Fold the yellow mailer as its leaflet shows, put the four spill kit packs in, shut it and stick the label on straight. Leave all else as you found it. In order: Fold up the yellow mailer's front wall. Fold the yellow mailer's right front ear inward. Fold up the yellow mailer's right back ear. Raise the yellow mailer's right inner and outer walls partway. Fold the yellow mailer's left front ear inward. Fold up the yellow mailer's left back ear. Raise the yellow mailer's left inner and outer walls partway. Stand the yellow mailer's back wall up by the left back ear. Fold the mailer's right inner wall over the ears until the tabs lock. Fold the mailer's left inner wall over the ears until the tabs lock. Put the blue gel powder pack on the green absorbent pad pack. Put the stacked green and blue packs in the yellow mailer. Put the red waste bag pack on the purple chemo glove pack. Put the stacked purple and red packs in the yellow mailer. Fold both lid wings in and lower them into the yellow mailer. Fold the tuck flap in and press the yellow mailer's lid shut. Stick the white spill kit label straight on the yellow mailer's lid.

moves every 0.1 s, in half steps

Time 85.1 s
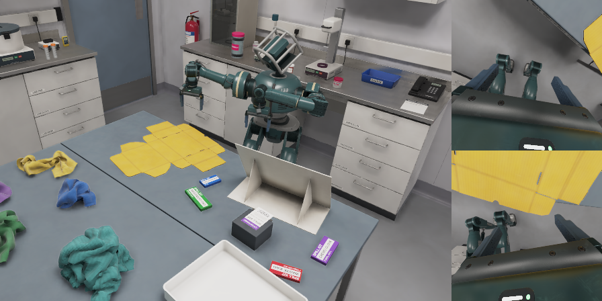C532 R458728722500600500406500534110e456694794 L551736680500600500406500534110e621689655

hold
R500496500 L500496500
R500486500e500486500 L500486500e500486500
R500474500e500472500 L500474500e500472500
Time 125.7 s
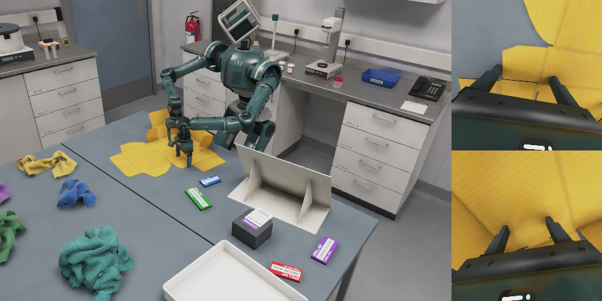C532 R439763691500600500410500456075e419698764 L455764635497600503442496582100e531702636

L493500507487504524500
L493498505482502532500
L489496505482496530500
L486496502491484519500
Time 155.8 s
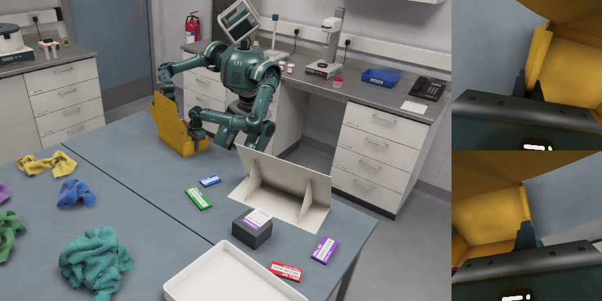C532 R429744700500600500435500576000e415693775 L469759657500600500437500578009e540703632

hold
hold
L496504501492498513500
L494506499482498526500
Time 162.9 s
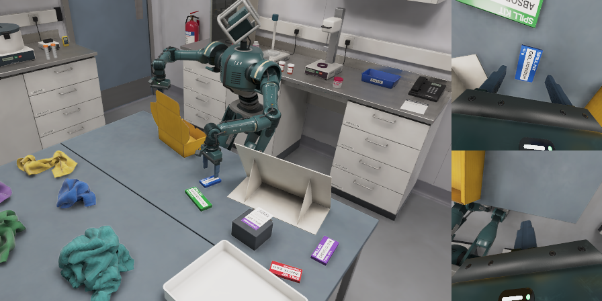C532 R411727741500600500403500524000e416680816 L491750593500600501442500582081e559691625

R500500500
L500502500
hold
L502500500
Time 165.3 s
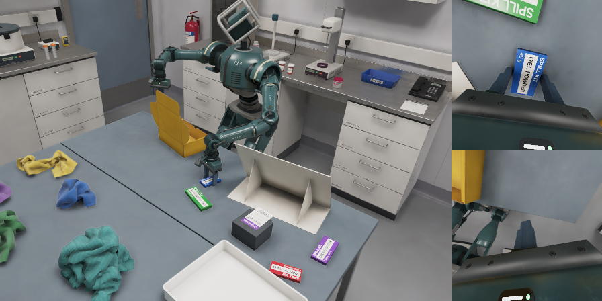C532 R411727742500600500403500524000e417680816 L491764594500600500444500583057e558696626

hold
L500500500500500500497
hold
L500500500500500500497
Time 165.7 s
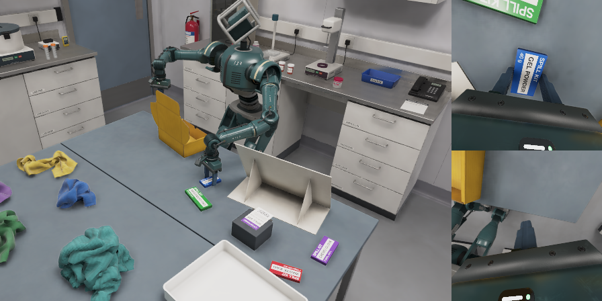C532 R411727742500600500403500524000e417680816 L491764594500600500444500583054e558696626

hold
L500500500500500500497
hold
L500500500500500500497
hold
hold
L500500500500500500497
hold
L500498500
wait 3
L500484500500514500500
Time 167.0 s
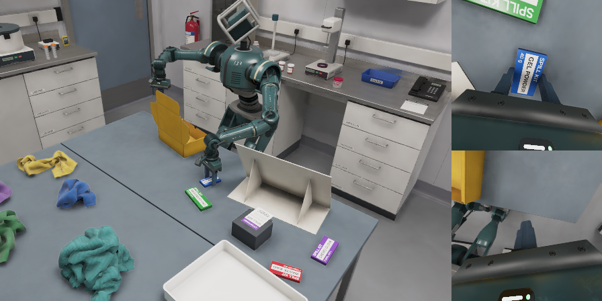C532 R411727742500600500403500524000e417680816 L491764594500600500444500583050e558696626

L500468500500526500500
L500468500500532500500
L500478500500536500500
L498482502500538500500
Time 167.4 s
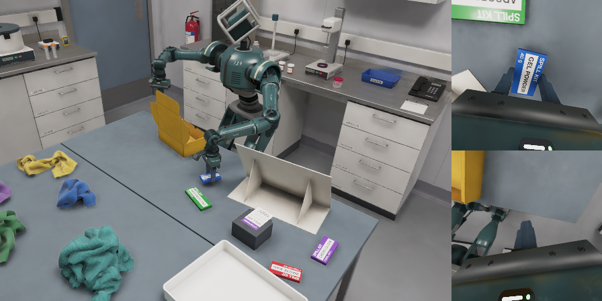C532 R411727742500600500403500524000e417680816 L491758594500600500464500593050e559694625

L495482503500538498500
L495482505500538498500
L493484507500538500500
L493484507500538500500
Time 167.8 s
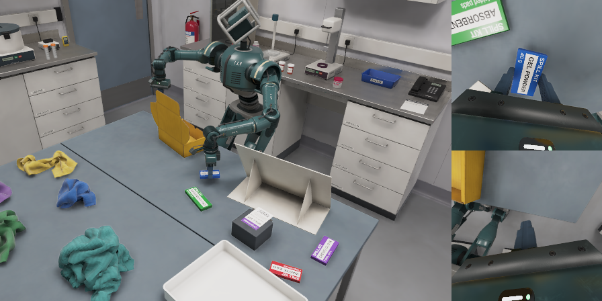C532 R411727742500600500403500524000e417680816 L490754595500600500489500599050e558692625

L491486507500538500500
L488486511500538500500
L488488511500538500500
L488488511500538500500
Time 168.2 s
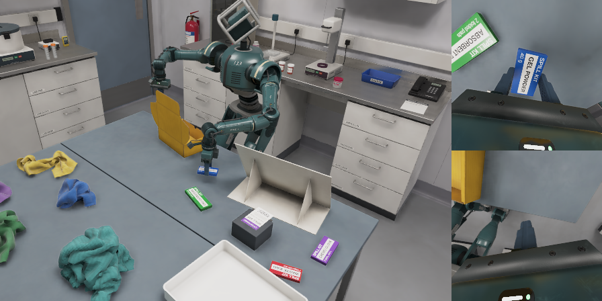C532 R411727742500600500403500524000e417680816 L488751597500600500522500598050e557691625

L489490509500534500500e494486497
L493492505500522500500e496490497
hold
hold
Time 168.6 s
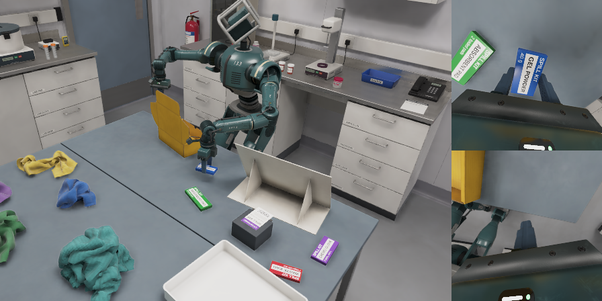C532 R411727742500600500403500524000e417680816 L486749598500600500538500592050e556690624

R500500500 L500500500
B501501500
B509503500
B524506500
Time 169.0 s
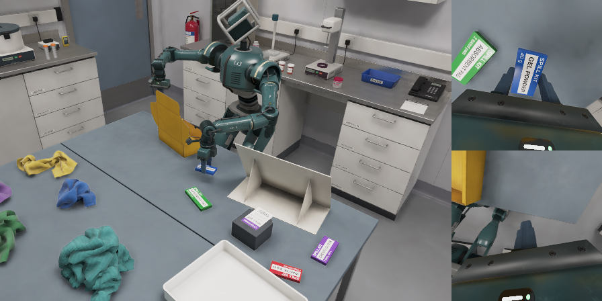C532 R410727740500600500403500524000e416680815 L485749596500600500538500593050e556690623

L498504498500500500500 B537510500
B542511500
B536510500
B522506500
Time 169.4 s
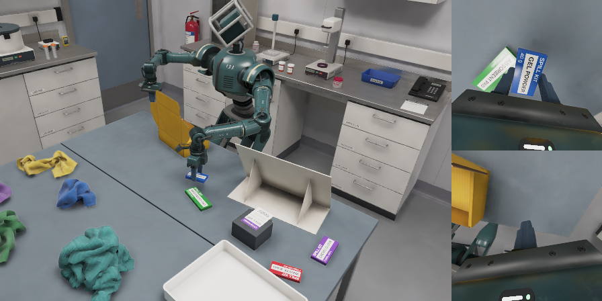C532 R400727725500600501403500524000e406680801 L475750581500600500538500593050e546690609

hold
hold
hold
hold
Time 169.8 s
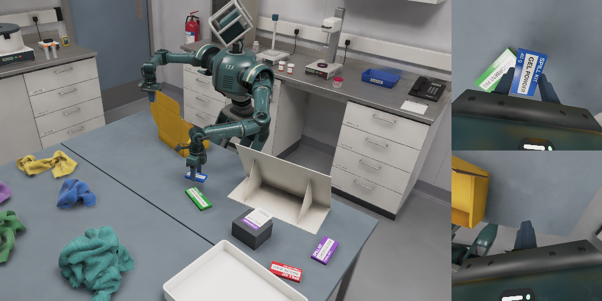C532 R400727725500600500403500524000e405680800 L475749582500600500538500592050e545690608

hold
hold
hold
L503500480500516500500
L505500460500530500500
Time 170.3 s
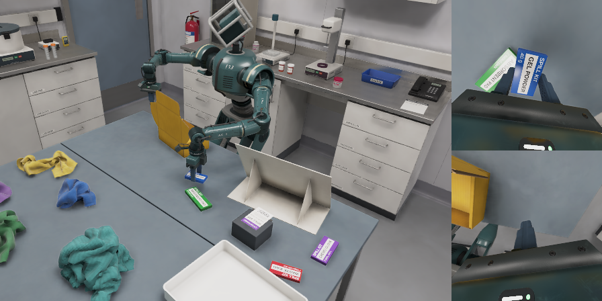C532 R400727725500600500403500524000e405680800 L475750580500600500542500591050e545690608

L506500454500536500500
L506500456500536500500
L508500457498536500500
L508502455498536500500
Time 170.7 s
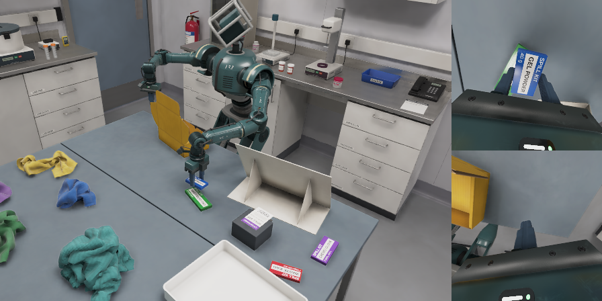C532 R400727725500600500403500524000e405680800 L476750571500600501562499578050e541689608

L506508456498536500500
L506516458500534500500
L504536470500530500500
L502552482498522500500
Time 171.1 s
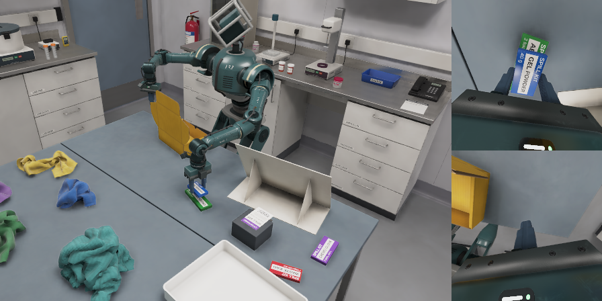C532 R400727725500600500403500524000e405680800 L478754561500600501582500557050e535689609

L503546492498512500500
L501526496500504500522
L500508498
hold
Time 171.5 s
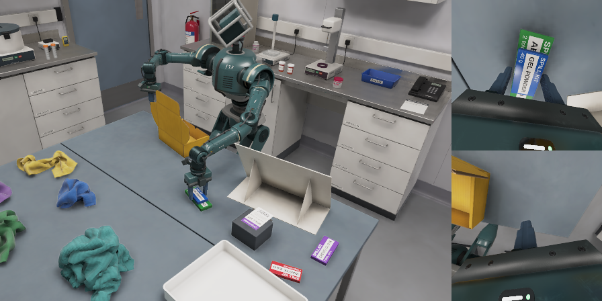C532 R400727725500600500403500524000e405680800 L478760560500600500585500553065e532692610

hold
L500504500
L500514500
L500522500
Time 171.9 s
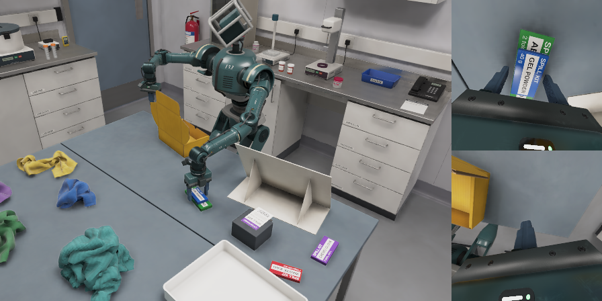C532 R400727725500600500403500524000e405680800 L478762560500600500585500553072e532692611

L500518500
hold
hold
L500498500500500500497
